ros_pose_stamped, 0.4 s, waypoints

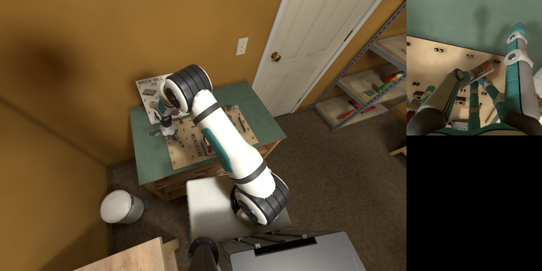R 536 299 59, 1 0 -100, 85 -53 0, 3, tips 0 -7 146, 97 -32 142, 7 8 147, -6 8 147, -95 -31 142. Base. Camera 10 179 920, 50 -8 -86, -16 -99 0
pose: {position: {x: 0.5365, y: 0.2994, z: 0.0585}, orientation: {x: -0.874, y: -0.487, z: -0.004, w: 0.000}}
gripper: {position: 0.0030}
thumb: {thumb_x: 0.0000, thumb_y: -0.0073, thumb_z: 0.1465}
index: {index_x: 0.0969, index_y: -0.0317, index_z: 0.1420}
middle: {middle_x: 0.0065, middle_y: 0.0083, middle_z: 0.1467}
ring: {ring_x: -0.0064, ring_y: 0.0084, ring_z: 0.1468}
little: {little_x: -0.0951, little_y: -0.0309, little_z: 0.1419}
base: {forward: 0.0000, left: 0.0000, turn_left: 0.000}

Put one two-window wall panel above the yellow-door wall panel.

pose: {position: {x: 0.5146, y: 0.2464, z: 0.1013}, orientation: {x: -0.919, y: -0.394, z: 0.000, w: 0.002}}
gripper: {position: 0.0000}
thumb: {thumb_x: 0.0000, thumb_y: 0.0009, thumb_z: 0.1415}
index: {index_x: 0.1009, index_y: -0.0327, index_z: 0.1391}
middle: {middle_x: 0.0008, middle_y: 0.0016, middle_z: 0.1417}
ring: {ring_x: -0.0017, ring_y: 0.0027, ring_z: 0.1424}
little: {little_x: -0.0897, little_y: -0.0289, little_z: 0.1449}
base: {forward: 0.0000, left: 0.0001, turn_left: 0.000}
